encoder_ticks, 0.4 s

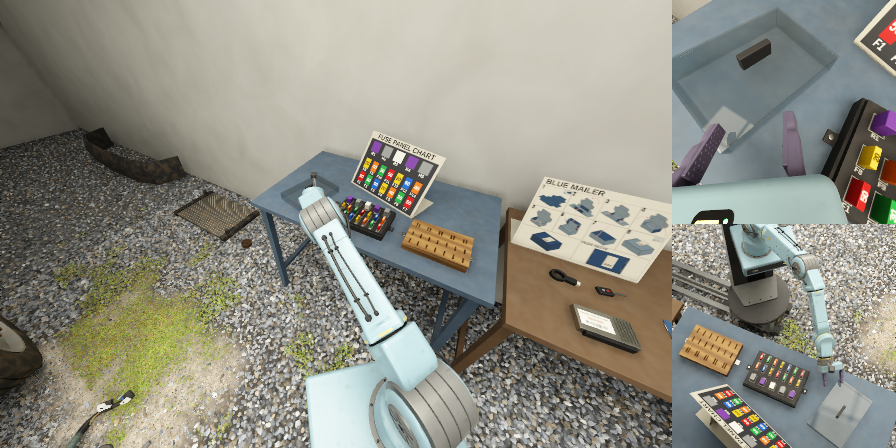R joints -20 70 -24 57 113 -7 83, 889 79 91, 83 -17 -52, -3 -96 27, 72. Torso joints 540. Base. Head -12 43. Camera 21 168 713, 72 -15 -68, -20 -98 0
1825,2846,1773,2698,3336,1968,2992,72,540,0,0,2048,1917,2536

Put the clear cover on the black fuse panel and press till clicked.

1933,2897,1979,2527,3416,1886,2938,32,540,0,0,2048,1919,2536
